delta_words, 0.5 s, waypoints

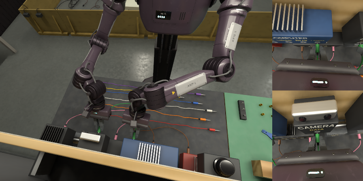R -227 689 158, -11 82 -56, -98 0 18, 13. L -59 683 123, -16 83 -53, -96 -1 26, 13. Base. Camera 1731, -7 89 45, 100 7 0

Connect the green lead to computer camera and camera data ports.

R left 3 near 14 tipnear 1 cw 1 close 13 L left 3 near 15 tipnear 1 close 12 B500500500
